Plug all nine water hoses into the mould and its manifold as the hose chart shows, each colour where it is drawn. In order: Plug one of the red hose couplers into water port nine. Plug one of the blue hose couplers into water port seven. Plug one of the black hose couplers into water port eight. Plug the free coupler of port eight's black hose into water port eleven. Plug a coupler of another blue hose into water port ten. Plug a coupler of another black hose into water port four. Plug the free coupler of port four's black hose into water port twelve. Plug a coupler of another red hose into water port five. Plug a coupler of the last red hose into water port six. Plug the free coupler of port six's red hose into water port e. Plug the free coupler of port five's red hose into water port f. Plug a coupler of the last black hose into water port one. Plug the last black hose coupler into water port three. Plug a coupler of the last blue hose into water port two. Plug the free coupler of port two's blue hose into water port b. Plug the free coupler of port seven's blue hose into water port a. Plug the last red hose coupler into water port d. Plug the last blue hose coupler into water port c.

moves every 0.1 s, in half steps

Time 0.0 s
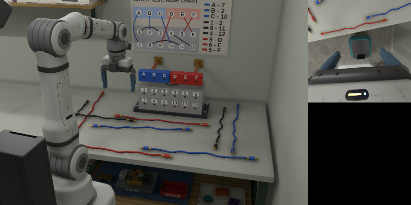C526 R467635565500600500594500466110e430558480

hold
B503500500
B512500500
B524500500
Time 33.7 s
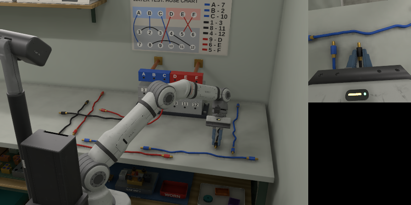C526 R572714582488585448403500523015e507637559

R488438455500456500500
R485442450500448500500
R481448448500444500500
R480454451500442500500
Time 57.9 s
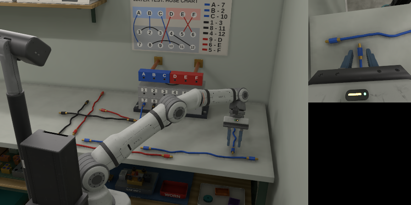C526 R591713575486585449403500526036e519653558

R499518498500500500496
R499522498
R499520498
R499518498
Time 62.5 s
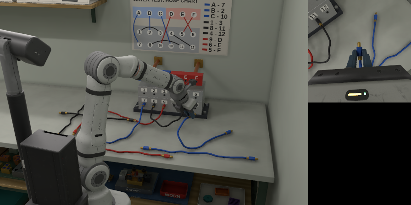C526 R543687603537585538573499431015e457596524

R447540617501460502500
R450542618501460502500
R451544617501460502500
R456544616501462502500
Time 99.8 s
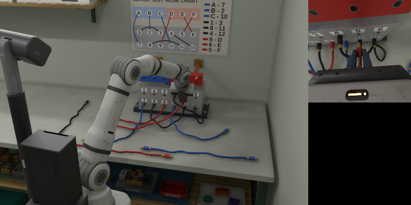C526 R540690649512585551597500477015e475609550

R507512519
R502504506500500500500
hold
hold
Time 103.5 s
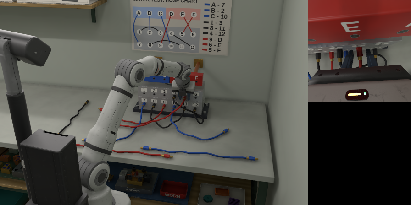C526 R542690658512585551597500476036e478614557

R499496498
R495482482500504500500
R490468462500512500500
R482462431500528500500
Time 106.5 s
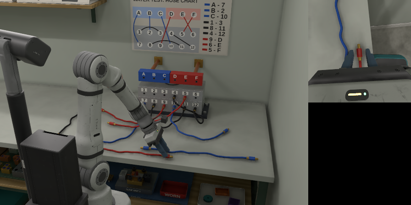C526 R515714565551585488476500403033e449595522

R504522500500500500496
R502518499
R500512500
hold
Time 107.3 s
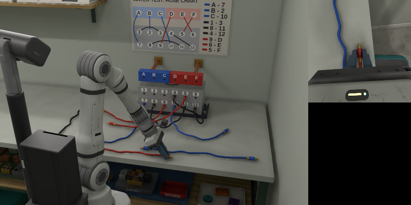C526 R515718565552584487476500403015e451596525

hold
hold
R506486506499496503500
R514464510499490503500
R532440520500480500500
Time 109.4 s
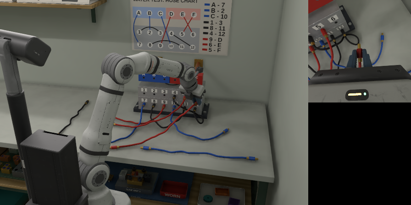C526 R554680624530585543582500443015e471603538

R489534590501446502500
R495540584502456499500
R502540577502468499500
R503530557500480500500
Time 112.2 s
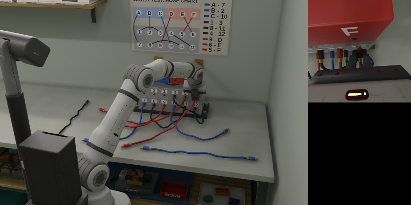C526 R556690654511586549597501477015e487620559

R508500535
R509500532
hold
R508500528
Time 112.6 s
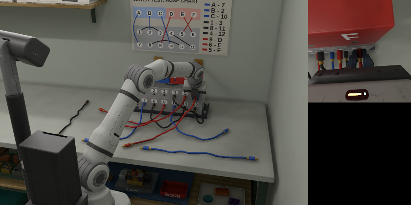C526 R556690655511587549597501477015e487621560

R505500518
R503500508508502497507
R501500502
R500500496503500498500
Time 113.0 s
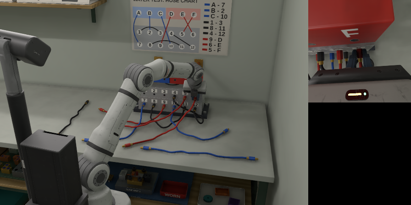C526 R556690655512585551597500477016e486620559

hold
hold
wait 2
R501500497500500500520
R502500499
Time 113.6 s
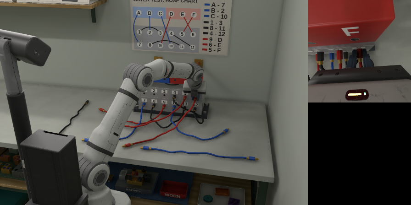C526 R556690655512585552597500477017e486619558

hold
R499496498
R491480487500498500500
R483464470500492500500
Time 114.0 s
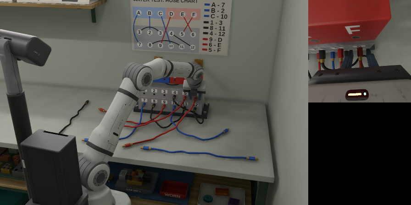C526 R555689654512585552597500477036e485618557

R461456451500474500500
R438460440500458500500
R424474437500448500500
R418490439500442500500
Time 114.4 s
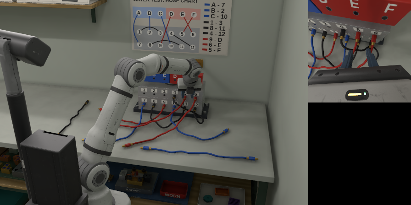C526 R541680641495585553600499510036e479610548

R419504440498438501500
R419510440498438501500
R417516441499440503500
R414520441501440502500
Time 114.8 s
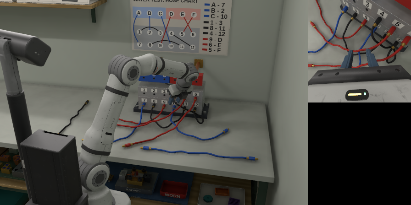C526 R526682630475585547588500547036e475605542

R415526438500438500500
R415530438498438501500
R418534439498438501500
R421534439500440500500
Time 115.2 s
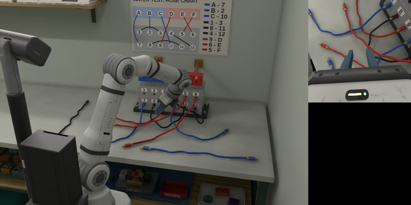C526 R505689616456585529554499584036e470603539

R422536438500440500500
R422536438498440501500
R423534440498440501500
R424532442498440501500
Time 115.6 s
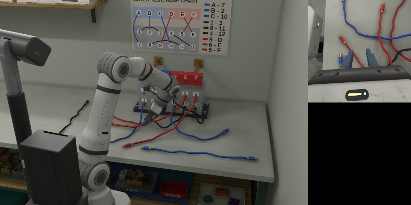C526 R490696604448585509517500599036e466601538

R427534442500440500500
R430538443500440500500
R436544448500446500500
R447548458498456501500
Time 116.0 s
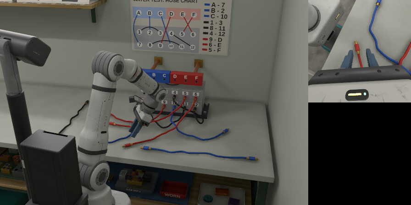C526 R475705593449585486473500596036e461600538

R466544472498472501500
R484534486500488500500
R494518494500496500500
R499506498
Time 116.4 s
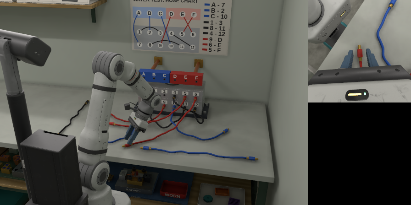C526 R470712589451585479460500592036e460601541

hold
hold
R501508502500500500497
R501518502
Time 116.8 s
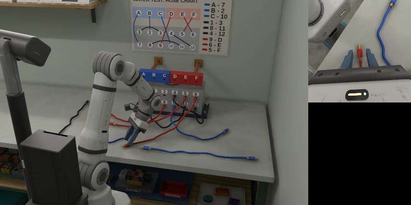C526 R470713589451585479460500592036e461601542

R503522501
R503522501500500500495
R503516501
R500512500
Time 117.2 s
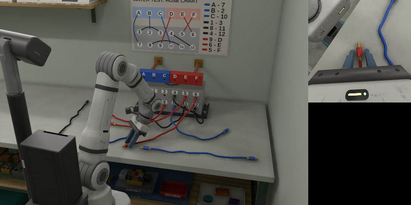C526 R470718589451584479460500592029e463603545

hold
R500502500
R500502500500500500471
hold
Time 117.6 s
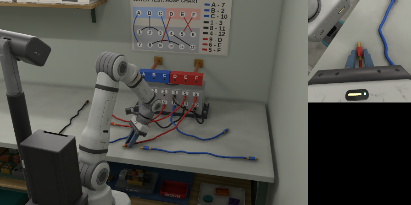C526 R470718589451585479460500592017e463603545

hold
hold
hold
hold
R508482505500508500500
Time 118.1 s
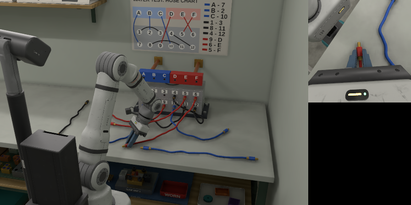C526 R470718589451585479460500592015e463603545

R521460510500516500500
R542446521500530500500
R559446533500546500500
R571452540500554500500
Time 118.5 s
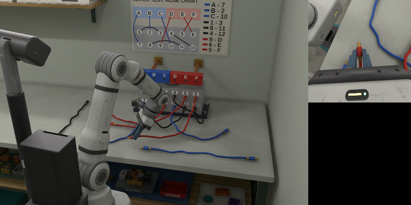C526 R479708593448585490482500598015e464602540

R575458542500556500500
R576460544499558498500
R579462545499558498500
R577460546502558499500
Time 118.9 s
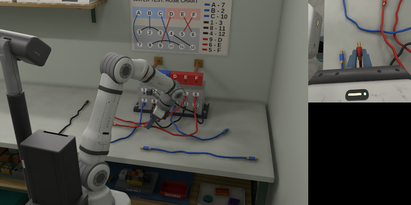C526 R493700601448585510520501598015e469602538

R575460547502558499500
R574456548500558500500
R573454551500558500500
R568454554500558500500
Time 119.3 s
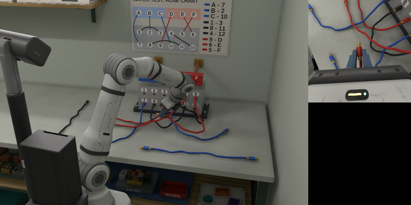C526 R512690613459585534564501577015e471603537

R563454557500558500500
R558452558499560498500
R554452558499560498500
R548452560502558499500
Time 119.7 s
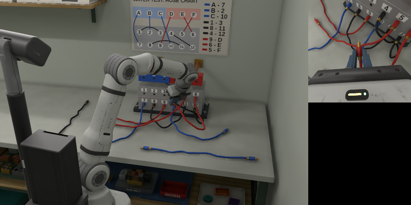C526 R525679625478585547591501542015e471603537

R545454559502558499500
R542456558500558500500
R537458562500558500500
R534468564500552500500
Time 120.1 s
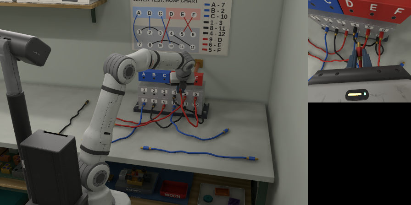C526 R535670638500585553600500500015e471604541

R531478563502544499500
R524494551502528499500
R514504536500514500500
R506504520
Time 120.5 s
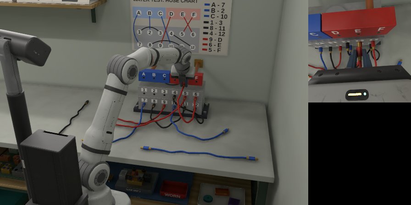C526 R540667649512585551597500477015e473607548

hold
hold
hold
R502496511
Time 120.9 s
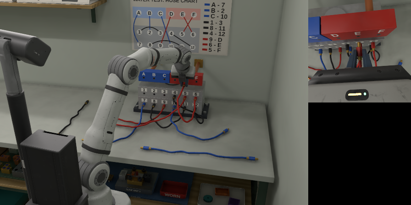C526 R540668650512585551597500477015e473608549

R506492520
R505496523
R504498517
R503498512
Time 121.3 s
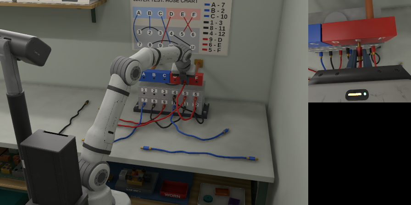C526 R541667654512585551597500477015e475610552

R502498511
R503498512
R504498517
hold
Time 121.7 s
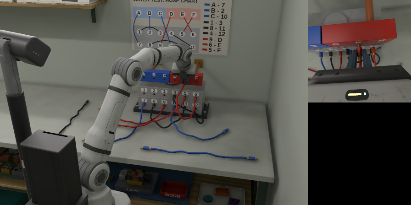C526 R542667656512586550597500477015e476611554

R503498512
hold
hold
R505498518
R507498526
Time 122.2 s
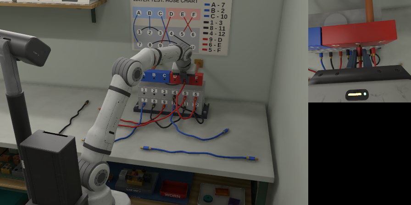C526 R542667656511586550597500477015e477612555

R509498532
R509500537
R509500537
R509500537
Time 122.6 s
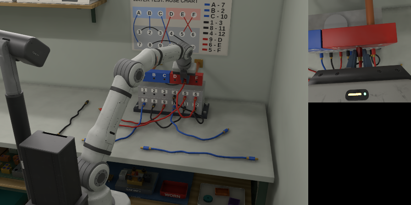C526 R542667658511587549597501477016e478614557

hold
R506500527
R505500518
R502500506509502496506
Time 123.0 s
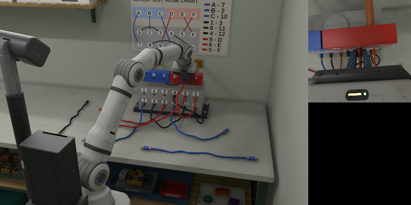C526 R542667658511587549597501477015e478614557

R500500500
R500500496
hold
hold
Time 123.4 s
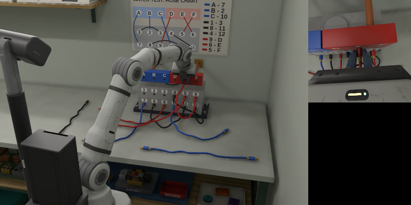C526 R542667658513584552597500476016e476612554

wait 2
R501498497498500501520
hold
R502498499
R499496498
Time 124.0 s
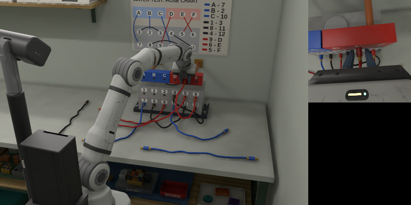C526 R542666658512585552597500476034e476612555

R490482488500496500500
R475468476500492500500
R441468471500480500500
R406486475500466500500
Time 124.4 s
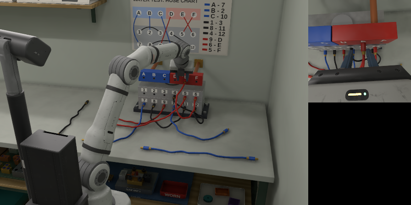C526 R538662654510585552598500481036e473608550

R384510479500456500500
R379530482500454500500
R382548486500454500500
R383558485498454501500
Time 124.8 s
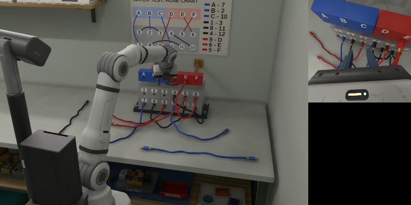C526 R514666651494585553599499513036e463602543

R389564483498454501500
R391566482501454502500
R391566482501456502500
R391564482498456501500
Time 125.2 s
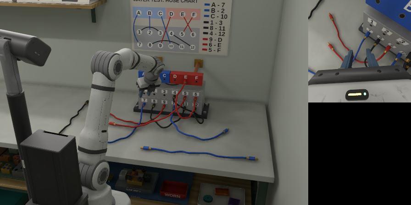C526 R486682647474585547587500549036e458601542

R394564483498454501500
R394566483500452500500
R394568483500454500500
R397568483501456502500
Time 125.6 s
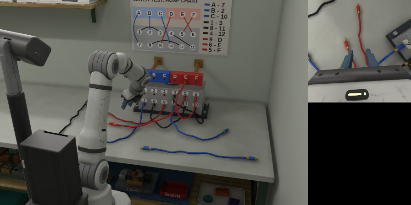C526 R462696644460585534565500576036e455602547

R412568485501462502500
R433564488498470501500
R460552493498482501500
R482538497500492500500
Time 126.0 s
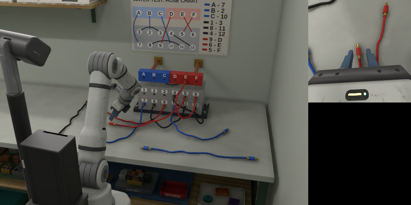C526 R447710641453585524547500589036e454605554

R493520497
hold
R500500500500500500500
hold
R501500502500500500497
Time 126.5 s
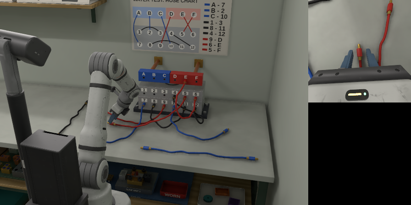C526 R446713641453585524545500589036e454606556

R500508500500500500497
R499516498500500500497
R499522498
R499522498500500500497
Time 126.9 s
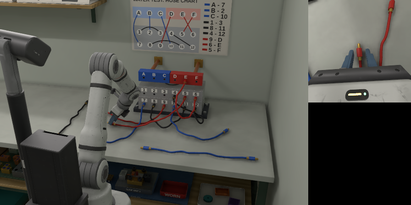C526 R446716641453585524545500589032e454607557

R500516500
R498510501
hold
hold
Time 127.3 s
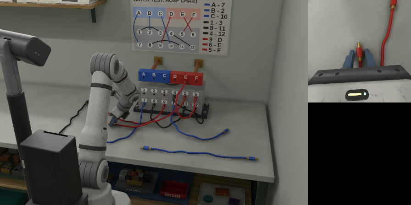C526 R446718641453585524545500589029e454608558

R500504500500500500471
hold
hold
hold
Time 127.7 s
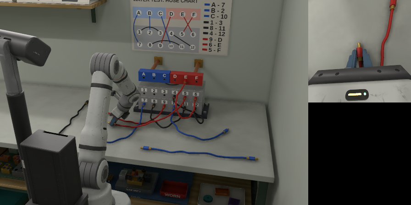C526 R446718641453585524545500589015e454608558

hold
hold
R507482496500502500500
R518456491500508500500
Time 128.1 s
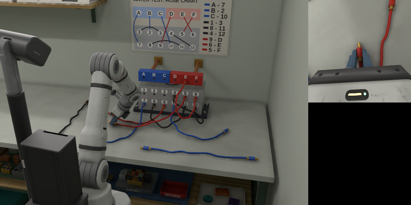C526 R447715641453585525547500588015e454607557

R542432480500518500500
R565422472498528501500
R583420466498534501500
R592422462500538500500
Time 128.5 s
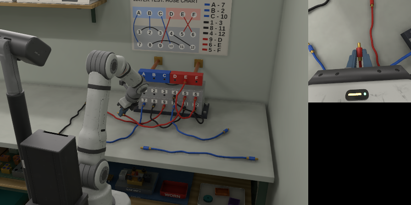C526 R462699634459585534565500576015e454601543

R596424460499540498500
R597424462499540498500
R598424463499538498500
R599424465500538500500
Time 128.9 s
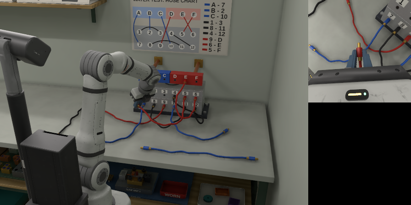C526 R483682625471585545584500554015e453596529

R601424468500540500500
R604426473499540498500
R610430482499540498500
R615436490500540500500
